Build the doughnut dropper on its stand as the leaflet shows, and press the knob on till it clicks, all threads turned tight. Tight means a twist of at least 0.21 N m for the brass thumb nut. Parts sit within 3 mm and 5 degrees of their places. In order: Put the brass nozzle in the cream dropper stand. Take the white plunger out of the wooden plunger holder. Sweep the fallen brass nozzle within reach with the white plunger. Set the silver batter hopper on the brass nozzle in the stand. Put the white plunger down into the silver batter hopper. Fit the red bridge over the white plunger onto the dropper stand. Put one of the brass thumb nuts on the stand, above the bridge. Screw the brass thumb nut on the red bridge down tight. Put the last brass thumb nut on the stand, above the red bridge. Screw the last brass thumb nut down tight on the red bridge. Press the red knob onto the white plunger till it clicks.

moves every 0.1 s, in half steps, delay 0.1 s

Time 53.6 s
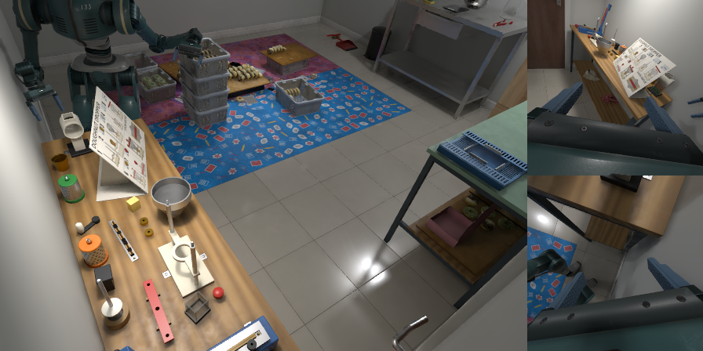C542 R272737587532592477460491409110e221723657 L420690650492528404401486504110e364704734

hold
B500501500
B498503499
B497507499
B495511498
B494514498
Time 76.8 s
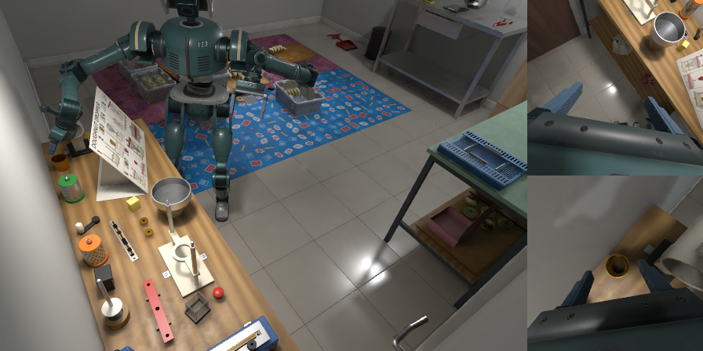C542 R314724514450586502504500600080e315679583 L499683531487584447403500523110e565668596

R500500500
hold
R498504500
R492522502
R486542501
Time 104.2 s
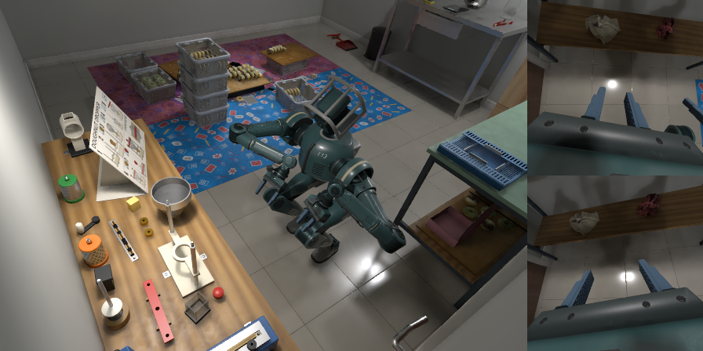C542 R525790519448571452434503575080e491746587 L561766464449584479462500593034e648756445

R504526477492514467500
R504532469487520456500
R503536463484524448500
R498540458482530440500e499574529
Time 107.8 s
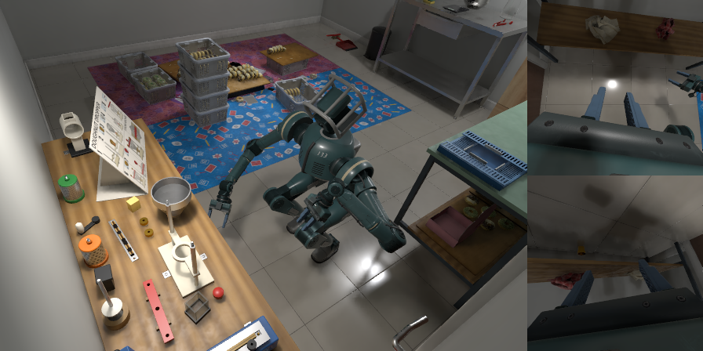C542 R467862534480566428596500473080e515802636 L561763464449584479462500593034e648753445

R500462500e500462500 L500462500e502462500
R500456500e498458500 L500456500e498458500
R500450500e498456502 L500450500e494458499
R500448500e498454502 L500448500e494456499
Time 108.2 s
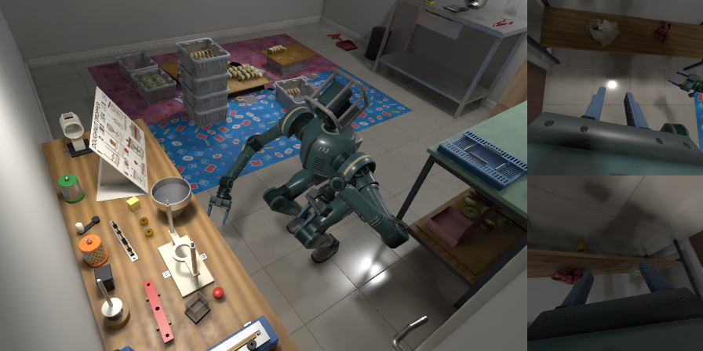C542 R467853534480566428596500473080e515793636 L561755464449584479462500593034e647744445

R500452500e500456500 L500454500e498456498
R500456500e500456500 L500456500e498456500
R500458500e500458500 L500458500e500458500
R500458500e500458500 L500458500e500458500
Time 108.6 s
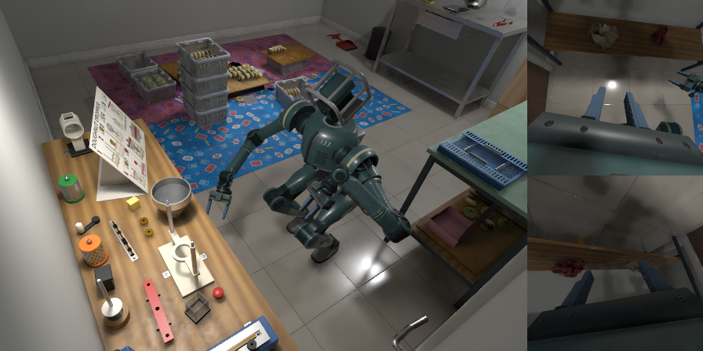C542 R467843534480566428596500473080e515784636 L561744464449584479462500593034e647735445

R500456500e500458500 L500456500e500458500
R500458500e500458500 L500458500e500456500
R500462502e500460500 L500462500e502458500
R500460500e500460500 L500460500e500460500
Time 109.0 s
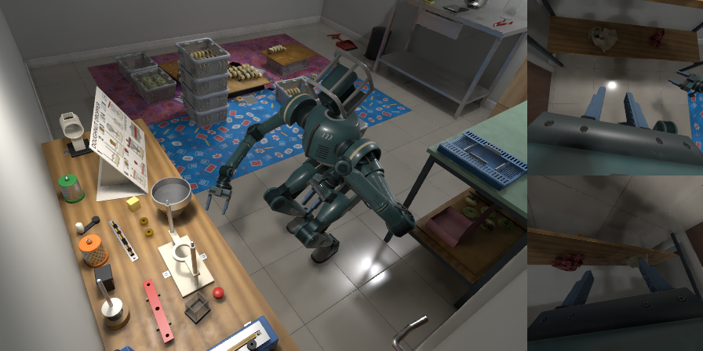C542 R467834534480566428596500473080e515775636 L561735464449584479462500593034e647726445

R500458500e500458500 L500458502e498460500
R500458500e500458498 L500458500e500458500
R500462500e500458498 L500462500e502458500
R500458500e500458500 L500458500e500458500
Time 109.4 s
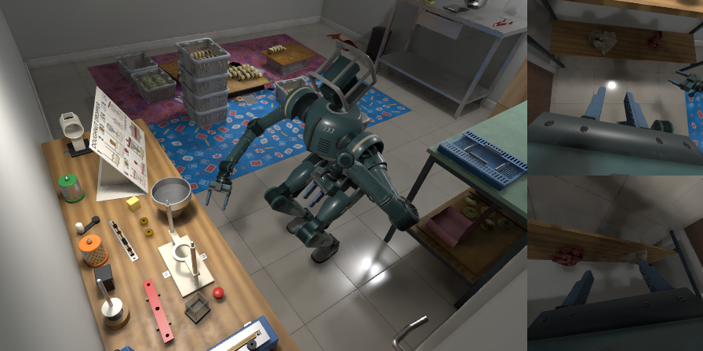C542 R467825534480566428596500473080e515766636 L561726464449584479462500593034e647717445

R500456500e500458500 L500456500e500456500
R500460500e500458500 L500458500e500458500
R500460500e500458500 L500458500e500458500
R500456500e500458498 L500458500e500458500
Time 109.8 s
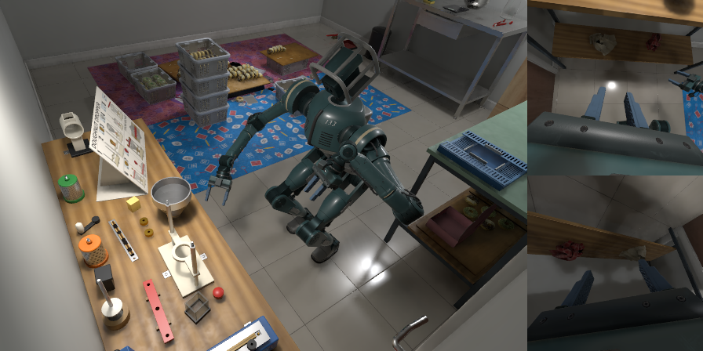C542 R467817534480566428596500473080e515760636 L561719464449584479462500593034e647710445

R500456500e500456500 L500458500e500456500
R500456500e500456500 L500458500e500456500
R500454500e500456500 L500454500e498456500
R500460500e500458498 L500458500e500456500
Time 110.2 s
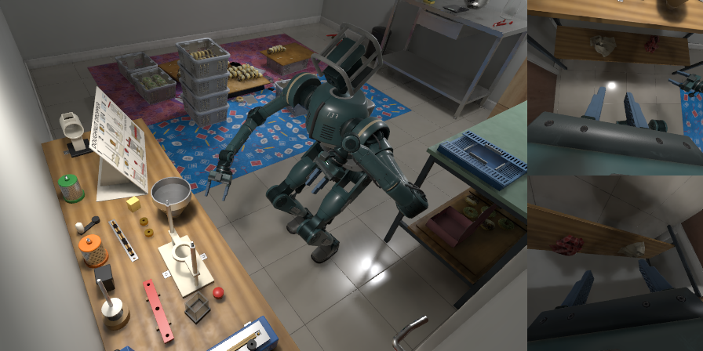C542 R467808534480566428596500473080e515750636 L561709464449584479462500593034e647701445

R500460500e500458498 L500460500e502456500
R500456500e500458500 L500458500e500458500
R500456500e500458500 L500458500e500458500
R500458500e500458500 L500458500e500458500
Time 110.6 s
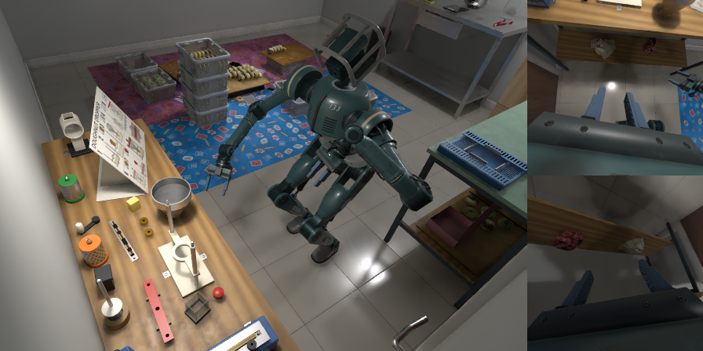C542 R467798534480566428596500473080e515739636 L561699464449584479462500593034e647690445

R500460500e500458498 L500458500e500458500
R500458500e500456498 L500456500e500456500
R500454500e500454500 L500454500e500454500
R500456500e500456500 L500456500e500456500
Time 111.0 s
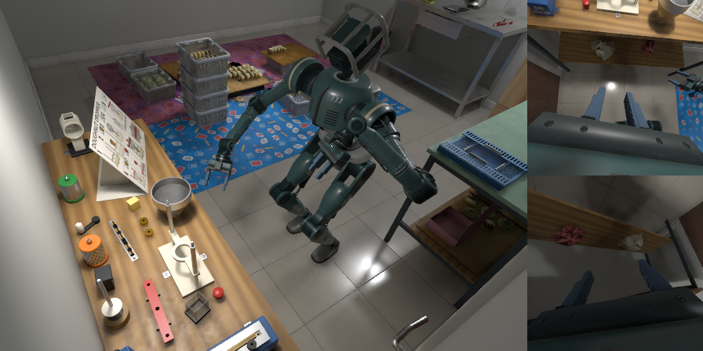C542 R467789534480566428596500473080e515730636 L561690464449584479462500593034e647680445

R500460500e500458498 L500460500e502456502
R500468500e501460496 L500468500e507458503
R500474498e501466496 L500476500e509464502
R500482500e500478498 L500482500e504476501
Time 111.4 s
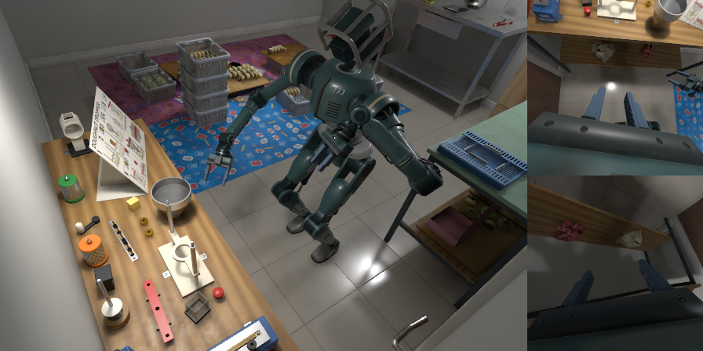C542 R467782534480566428596500473080e515723636 L561683464449584480462500593034e648674445

R500492500 L500490500e500490500
hold
R500498500
hold
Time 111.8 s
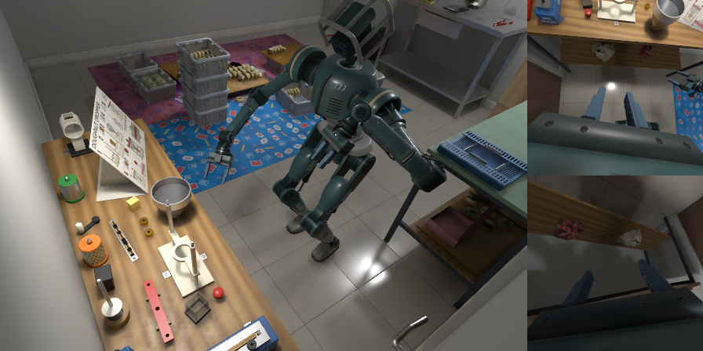C542 R467779534480566428596500473080e515720636 L561681464449584479462500593034e648671445

hold
hold
B501501499
L500500500 B504504494
B508508488
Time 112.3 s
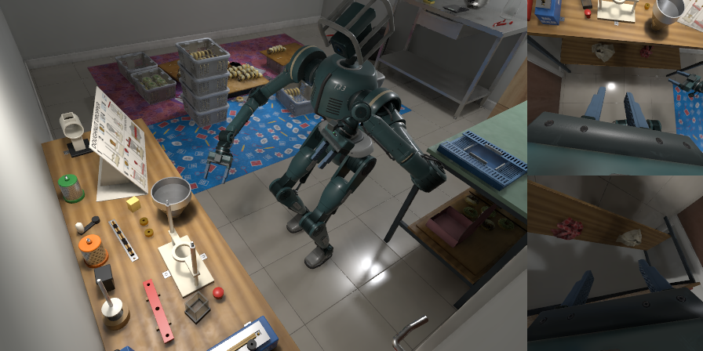C542 R467779534479566428596500472080e515720635 L561680464449584480463500593034e647671444

B512512482
B515516476
B519520469
B523523464
